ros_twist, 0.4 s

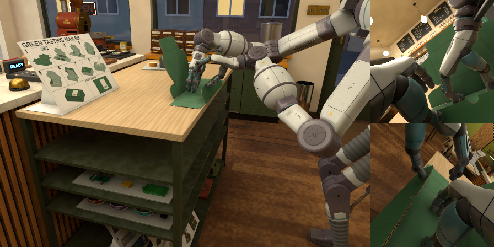R 803 7 884, 13 1 -99, 2 100 1, 62, tips 21 17 154, 30 100 154, 5 99 155. L 740 90 947, 61 12 -78, -76 -17 -62, 59, tips 22 -20 153, 30 -99 154, 6 -100 155. Base. Camera 469 1294 1240, 26 -88 -39, -96 -29 1

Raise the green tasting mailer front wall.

right_twist: {linear: {x: 0.000, y: 0.000, z: 0.000}, angular: {x: 0.00, y: 0.00, z: 0.00}}
right_gripper: {position: 0.063}
right_thumb: {thumb_x: 0.000, thumb_y: 0.000, thumb_z: 0.000}
right_index: {index_x: -0.001, index_y: -0.004, index_z: 0.001}
right_middle: {middle_x: 0.000, middle_y: 0.000, middle_z: 0.000}
left_twist: {linear: {x: -0.123, y: 0.004, z: -0.045}, angular: {x: -0.06, y: 0.42, z: -0.18}}
left_gripper: {position: 0.060}
left_thumb: {thumb_x: -0.001, thumb_y: 0.006, thumb_z: 0.000}
left_index: {index_x: 0.000, index_y: 0.000, index_z: 0.000}
left_middle: {middle_x: 0.000, middle_y: 0.000, middle_z: 0.000}
cmd_vel: {linear: {x: 0.000, y: 0.000}, angular: {z: 0.000}}
